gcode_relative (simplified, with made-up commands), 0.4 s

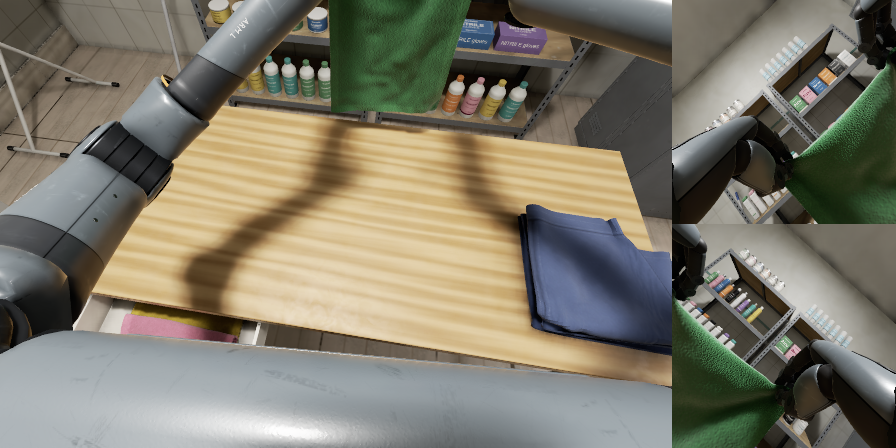R 763 -165 1286, 71 -4 -70, 70 9 71, 0, tips 16 43 121, 25 60 125, 6 60 126, -13 52 121. L 778 62 1279, 70 -5 -71, -70 18 -69, 0, tips 19 -45 120, 25 -62 125, 6 -59 125, -13 -54 121. Base. Head 5 62. Camera 115 5 1483, 47 4 -88, 9 -100 0

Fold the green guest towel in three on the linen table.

T1 G91 G1 X0.0 Y0.0 Z0.0 A0.0 B0.0 C0.0 S0.0
